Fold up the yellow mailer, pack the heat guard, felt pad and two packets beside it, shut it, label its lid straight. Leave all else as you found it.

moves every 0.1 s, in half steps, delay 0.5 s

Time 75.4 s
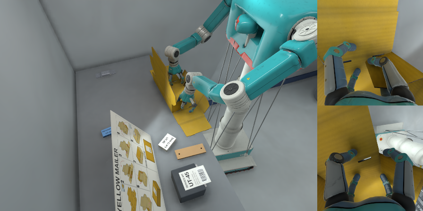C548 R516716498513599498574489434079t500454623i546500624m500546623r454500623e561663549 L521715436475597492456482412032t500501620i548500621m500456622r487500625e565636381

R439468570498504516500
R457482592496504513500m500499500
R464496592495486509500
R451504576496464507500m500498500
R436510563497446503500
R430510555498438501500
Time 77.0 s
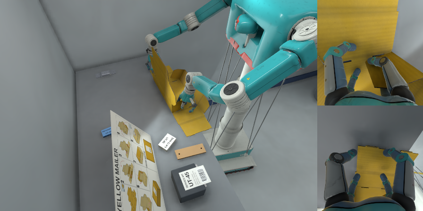C548 R478713526505600494596493474079t500454623i546500623m500546624r454500623e541643554 L521715436475597493456482412032t500501620i548500621m500456622r487500625e565636380

R556496522498492506500
R567494513496486507500e559546565
R567494490496484507500
R563494470497484510500
R551496454497490512500
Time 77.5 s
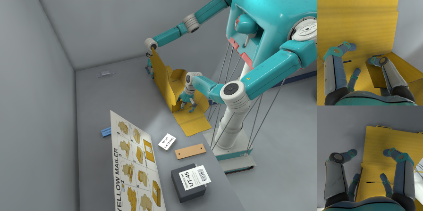C548 R481713515505600495596494473079t500454623i546500623m500546624r454500623e542645549 L521715436475597493456482412032t500501620i548500621m500456622r487500625e565636380

R537496442497498512500
R521498433495504511500
R506500429495506511500
R489500430495508511500
R471498434495508511500m500500499
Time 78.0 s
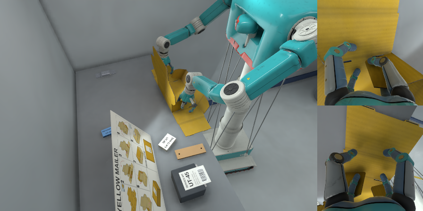C548 R498712515499600493599500484079t500454623i546500623m500546624r454500623e555655563 L521715436475597493456482412033t500501620i547500621m500455622r487500625e565636380

R479480457498506508500r498500500
R507444496499500502500e498498506
R520426533501496496500e503496534
R518432555505494491500
R507452571506492487500
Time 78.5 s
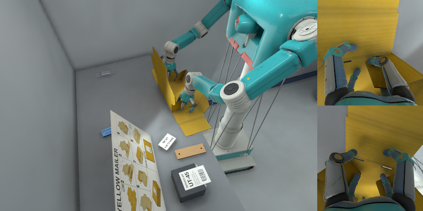C548 R502712498487599489598510481079t500454623i546500623m500546624r455500623e558659556 L521715436475597493456482412033t500501620i547500621m500455622r487500625e565636380

R495472584504492485500
R494488586500506492500
R500496573494530507500
R506498560489546518500r501500500e564528547
R507500554488552521500
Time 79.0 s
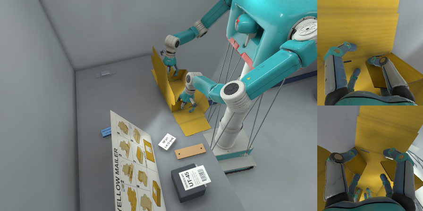C548 R503699499487599489598511482079t500454623i546500623m500546623r454500623e556657558 L521715436475597493456482412033t500501620i547500621m500455622r487500625e565636380

R506500554488552521500
R504500551488550520500
R504500538492538514500
R502500521495522509500
hold
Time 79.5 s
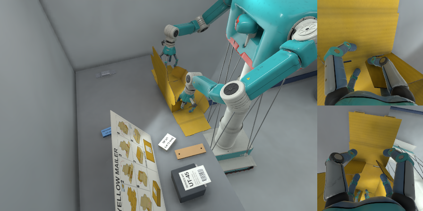C548 R503696518485598488593510466079t500454623i546500623m500546623r453500623e563658573 L521715436475597493456482412033t500501620i547500621m500455622r487500625e565636380

hold
hold
hold
hold
hold
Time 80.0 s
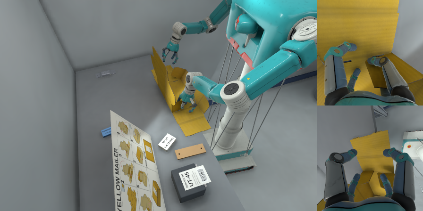C548 R504695530465593488572519433079t500454623i546500623m500546623r454500623e578663579 L521715436475597493456482412033t500501620i547500621m500455622r487500625e565636380

R496500499
hold
hold
hold
R496518536489512509500
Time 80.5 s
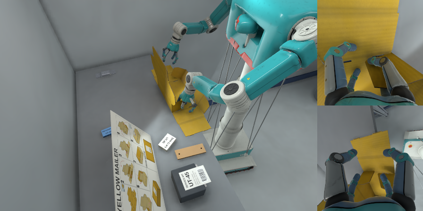C548 R504696530465593489571519432079t500454623i546500623m500546623r454500623e578663579 L521715436475597493456482412033t500501620i547500621m500455622r487500625e565636380

R491536574476524520500e585514530
R492544593470528525500e599512530
R491544589472528525500e590508521
R490542587473528523500e577504514
R490544585473528523500e565502506
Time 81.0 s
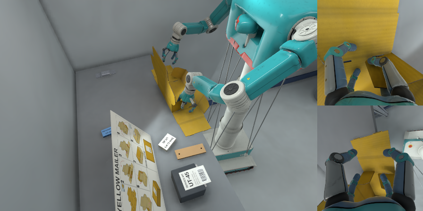C548 R504696530465593488571519432079t500454623i546500623m500546623r454500623e578663579 L521715436475597493456482412033t500501620i547500621m500455622r487500625e565636380

R493554575477524523500e548502499
R496568559481518517500e527506493
R498582530489512509500e504510487
R501582498e492514477
R511552453e504522455
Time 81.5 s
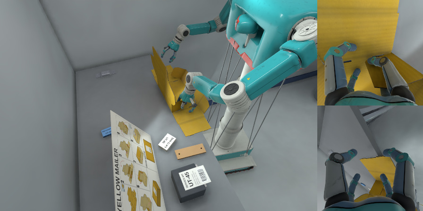C548 R501707551443579478550511414079t500454623i546500623m500546623r454500623e600665586 L521715436475597493456482412033t500501620i547500621m500455622r487500625e565636380

R522512423e525528443
R515464440499496496500e519514470
R496428476500492494500e499496510
R482412489500490494500e482488528
R481412480500488494500e472488525
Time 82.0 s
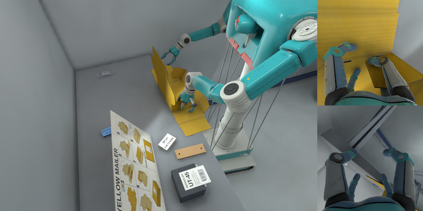C548 R500725562431568476536504407079t500454623i546500623m500546623r454500623e605667583 L521715436475597493456482412033t500501620i547500621m500455622r487500625e565636380

R487412465500488494500m500500501e470490518
R495418459498488491500e470492512 L502524492
R500424448499488487500
R503428438503486482500 L502522492
R504438428509478482500
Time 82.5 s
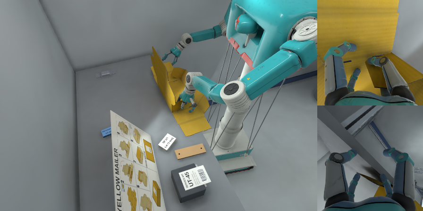C548 R502716551434570473541502409079t500454623i546500623m500546623r454500623e607669579 L521715436475597493456482412032t500501620i547500621m500455622r487500625e565636380

R501446423514470481500e415486492
R496456418518462480500e399480482
R493464421520460481500e397474475
R495478451512472487500m500501499
R499492483504490495500
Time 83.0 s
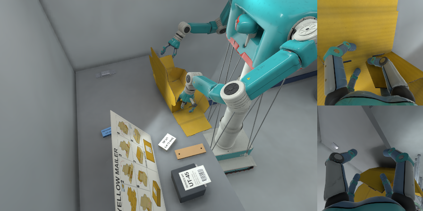C548 R502695539445577467551499414079t500454623i546500623m500546624r454500623e597666582 L521715436475597493456482412031t500501620i548500621m500456622r487500625e565636380

R501500498
hold
Rm500502500
Rm500502500
hold
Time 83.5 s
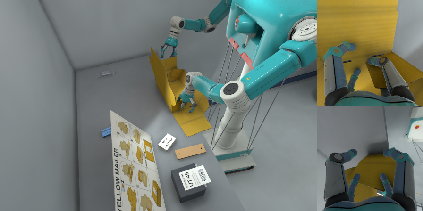C548 R502685521468588466574501432078t500454623i546500623m500545624r454500623e574661579 L521715436475597493456482412031t500501620i548500621m500456622r487500625e565636381

R499498498m500502500
hold
hold
hold
L502524492
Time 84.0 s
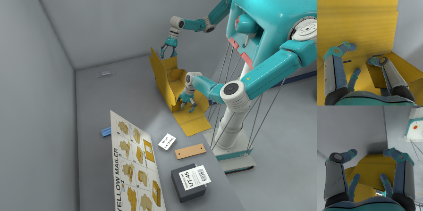C548 R502685521469589466574500433079t500454623i546500623m500546623r454500623e574661579 L521715436475597493456482412031t500501620i548500621m500456622r487500625e565636381

R499500498 L502526492
Rm500501501 L502528492
hold
hold
hold
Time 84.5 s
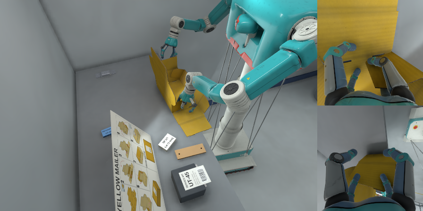C548 R502685521469589466574500433079t500454623i546500623m500547623r454500623e574661578 L521715436475597493456482412031t500501620i548500621m500456622r487500625e565636381

R485494466505482491500t500491500i509500500m500510499r491500500 L502530492
R476492437509466484500t500483500i517500500m500521498r483500500
R479492436511466484500t500477500i524500501m500532496r476500500
R492500454508474486500t500485500i519500500m500530494r481500500
R500518471507476483500t500491499m500522492
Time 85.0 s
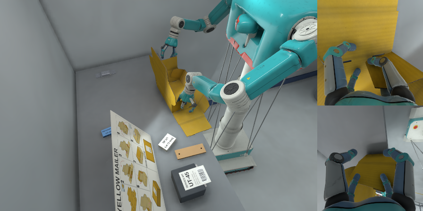C548 R502685520469589466574500433080t500454623i546500623m500547624r454500623e574661578 L521715436476597493456482412031t500501620i548500621m500456622r487500625e565636381

R505536483507478481500m500511494
R525532501502488494500t500498500m500504498
R547520518494500513500m500499500e563534535
R563518528492508523500m500497501
R567522527488512526500m500494503 L504528493
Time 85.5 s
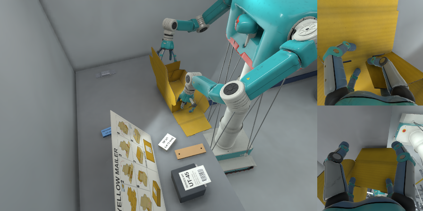C548 R499684509486593467587495451126t500431624i570500624m500576622r430500624e559656571 L521715436476597493456482412031t500501620i548500620m500456622r487500625e565636381

R564528522487516525500m500492504
R559534521485518525500m500492504
R546532515485516525500r500500499
R529528508485514525500e600516506
R507520498486510519500r500500499e569514493 L502528492
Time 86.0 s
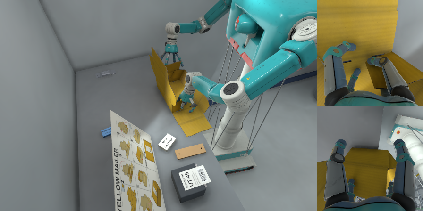C548 R508691511488593465591496458126t500427623i573500623m500582619r427500624e567660574 L521715436476597493456482412031t500501620i548500620m500456621r487500625e565636381

R490514493490508512500
R472508488
R463504485501502498500 L502530492
R459500482502500494500
R464500481m500499500r499500500
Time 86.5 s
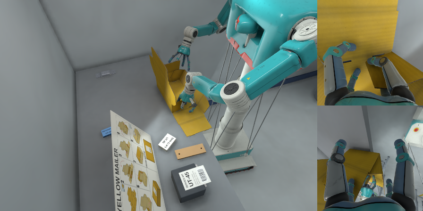C548 R522699515462581456583509445126t500428623i573500623m500574623r428500623e597666583 L521715436475597493456482412031t500501620i548500620m500456622r487500625e565636381

R473500486501500496500
R484500491501500498500m500498500
hold
Rr499500500
Rm500497501
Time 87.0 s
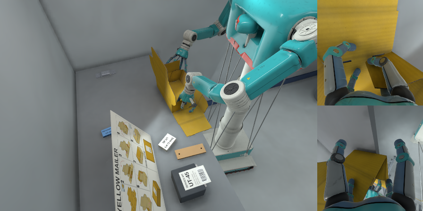C548 R516701512458578454581510442126t500428623i573500623m500574623r428500623e596668579 L521715436476597493456482412031t500501620i548500620m500456622r487500625e565636381

R497500497r499500500
R497500495t500504500i495500500r504500500
R502500484501498498500m500498501r505500500
R506502473501496496500t500504500i495500500r505500500
R506502471504494495500t500503500i496500500r505500500e489506480
